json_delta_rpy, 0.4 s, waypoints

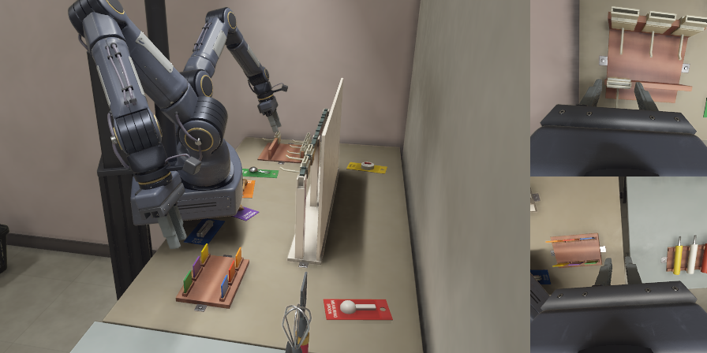R -27 -502 224, 23 -11 -97, -40 -91 0, 24. L 427 565 91, 31 -14 -94, -41 -91 0, 59. Base. Camera -27 -1351 717, 19 90 -40, 98 -21 0

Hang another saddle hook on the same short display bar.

{"right": {"position": {"x": 0.0, "y": -0.1, "z": 0.0}}, "left": {"position": {"x": -0.2, "y": -1.8, "z": -18.1}, "rotation": {"roll": 0.5, "pitch": -0.1, "yaw": 0.0}}, "base": {"forward": 0.1, "left": 0.0, "turn_left": 0.0}}
